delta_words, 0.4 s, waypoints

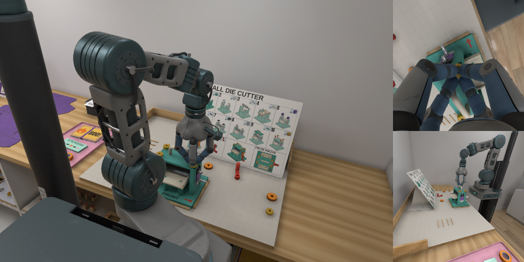R 14 527 692, 1 100 0, -100 1 8, 8, tips 0 -14 157, 14 0 157, 0 14 158, -14 0 157. Base. Camera 711, 2 52 85, 100 -5 0

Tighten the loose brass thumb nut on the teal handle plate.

R down 7 near 1 ccw 37t500500501i500500500m500500500r500500500 B500500500
